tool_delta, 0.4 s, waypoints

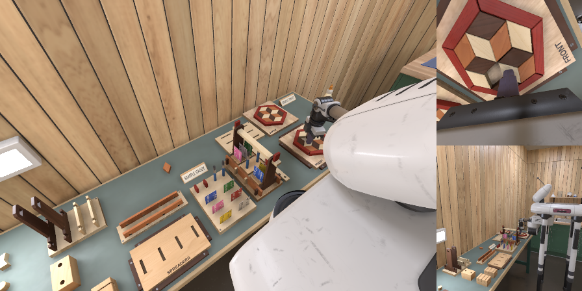R 428 761 744, 0 100 1, 8 1 -100, 0. Base. Camera 809, -3 72 69, 100 4 0

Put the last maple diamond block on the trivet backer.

R497506503499500500500 B500500500
